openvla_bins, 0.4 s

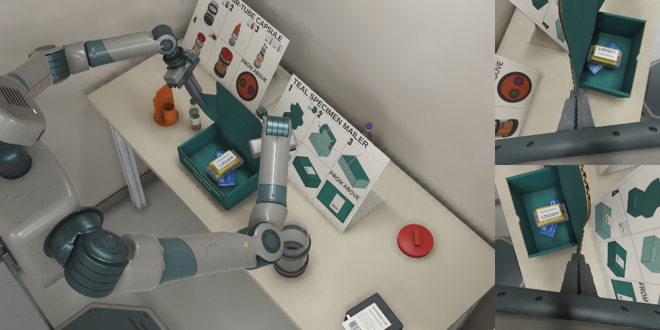R 61 -9 2080, -6 32 94, 96 -24 14, 2. L -147 -204 2231, 39 65 65, -44 75 -49, 2. Base. Camera 2697, -1 -55 -83

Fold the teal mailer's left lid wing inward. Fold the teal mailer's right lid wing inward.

116 128 127 128 160 176 0 125 138 121 127 96 80 0 128 128 128
